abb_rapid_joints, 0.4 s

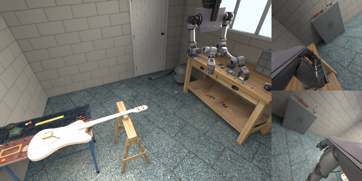R joints 5 -5 110 160 79 -166, 505 -175 1156, 0 -8 -100, 94 -33 3, 96, tips 15 -12 123, 26 105 124, 5 106 125, -16 106 122, -40 102 103. L joints 3 -2 75 -16 -42 22, 492 278 983, 0 0 -100, -97 -24 -1, 62, tips 13 -10 124, 24 -84 126, 5 -89 126, -14 -79 122, -35 -80 109. Torso joints 777. Base. Camera 1748 -1145 1953, -81 8 -59, 16 99 -7
T_ROB_R: MoveAbsJ [5.0,-4.9,110.0,160.2,78.7,-166.1], vmax, fine, tool0;
T_ROB_R: g_MoveTo 96.0;
T_ROB_R: Set_thumb [15.0,-12.1,123.1];
T_ROB_R: Set_index [25.9,105.4,124.4];
T_ROB_R: Set_middle [5.0,106.3,125.3];
T_ROB_R: Set_ring [-16.1,106.2,121.7];
T_ROB_R: Set_little [-39.7,102.0,103.2];
T_ROB_L: MoveAbsJ [2.7,-2.3,75.2,-15.7,-42.4,21.7], vmax, fine, tool0;
T_ROB_L: g_MoveTo 62.1;
T_ROB_L: Set_thumb [12.5,-9.9,124.4];
T_ROB_L: Set_index [23.9,-84.4,125.8];
T_ROB_L: Set_middle [5.0,-89.5,125.5];
T_ROB_L: Set_ring [-13.7,-79.1,121.7];
T_ROB_L: Set_little [-34.9,-79.6,109.4];
Set_torso [776.5];
Set_base [0.0,0.0,0.0];

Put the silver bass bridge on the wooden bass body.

T_ROB_R: Set_thumb [15.0,-12.0,123.1];
T_ROB_R: Set_ring [-16.1,106.2,121.8];
T_ROB_L: MoveAbsJ [2.6,-2.4,75.3,-15.7,-42.4,21.7], vmax, fine, tool0;
T_ROB_L: g_MoveTo 47.3;
T_ROB_L: Set_thumb [17.7,-47.2,115.9];
T_ROB_L: Set_index [21.9,-62.4,122.7];
T_ROB_L: Set_middle [5.0,-76.9,123.6];
T_ROB_L: Set_ring [-14.1,-78.9,121.7];
T_ROB_L: Set_little [-34.9,-80.0,109.3];
Set_base [22.9,-123.8,-5.4];
